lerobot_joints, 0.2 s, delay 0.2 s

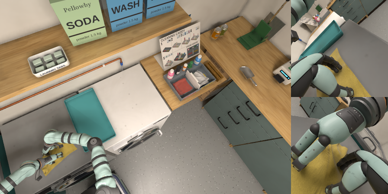R joints 75 31 -60 68 122 -77 -32, 552 -10 19, 0 1 -100, -9 100 1, 50, tips 12 8 105, 18 70 106, 4 70 105. L joints 98 41 -101 95 119 -32 -16, 476 -17 18, -1 0 -100, -10 100 0, 49, tips 13 -9 105, 18 -70 105, 4 -71 105. Torso joints 223. Base. Camera 116 -453 1234, 28 -27 -92, -60 -80 4
{"right_j1.pos": 75.3, "right_j2.pos": 31.3, "right_j3.pos": -60.0, "right_j4.pos": 67.9, "right_j5.pos": 122.0, "right_j6.pos": -76.6, "right_j7.pos": -32.3, "right_grip.pos": 62, "right_thumb_x.pos": 12.4, "right_thumb_y.pos": 7.8, "right_thumb_z.pos": 104.9, "right_index_x.pos": 17.8, "right_index_y.pos": 70.3, "right_index_z.pos": 105.7, "right_middle_x.pos": 3.6, "right_middle_y.pos": 70.4, "right_middle_z.pos": 105.3, "left_j1.pos": 98.3, "left_j2.pos": 41.1, "left_j3.pos": -100.7, "left_j4.pos": 94.8, "left_j5.pos": 119.2, "left_j6.pos": -32.4, "left_j7.pos": -16.3, "left_grip.pos": 61, "left_thumb_x.pos": 13.0, "left_thumb_y.pos": -8.6, "left_thumb_z.pos": 104.7, "left_index_x.pos": 17.5, "left_index_y.pos": -70.3, "left_index_z.pos": 105.2, "left_middle_x.pos": 3.7, "left_middle_y.pos": -71.0, "left_middle_z.pos": 105.0, "t1.pos": 223.0, "forward.pos": 0.0, "left.pos": 0.0, "turn_left.pos": 0.0}

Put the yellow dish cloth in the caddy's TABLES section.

{"right_j1.pos": 74.8, "right_j2.pos": 30.9, "right_j3.pos": -60.1, "right_j4.pos": 67.1, "right_j5.pos": 121.5, "right_j6.pos": -76.2, "right_j7.pos": -33.2, "right_grip.pos": 62, "right_thumb_x.pos": 12.5, "right_thumb_y.pos": 7.6, "right_thumb_z.pos": 104.9, "right_index_x.pos": 17.8, "right_index_y.pos": 70.5, "right_index_z.pos": 105.7, "right_middle_x.pos": 3.6, "right_middle_y.pos": 70.5, "right_middle_z.pos": 105.3, "left_j1.pos": 97.8, "left_j2.pos": 40.6, "left_j3.pos": -101.2, "left_j4.pos": 94.3, "left_j5.pos": 118.7, "left_j6.pos": -31.6, "left_j7.pos": -16.8, "left_grip.pos": 61, "left_thumb_x.pos": 13.1, "left_thumb_y.pos": -8.3, "left_thumb_z.pos": 104.7, "left_index_x.pos": 17.5, "left_index_y.pos": -70.7, "left_index_z.pos": 105.9, "left_middle_x.pos": 3.7, "left_middle_y.pos": -70.2, "left_middle_z.pos": 105.8, "t1.pos": 222.7, "forward.pos": 0.1, "left.pos": 0.1, "turn_left.pos": 0.0}
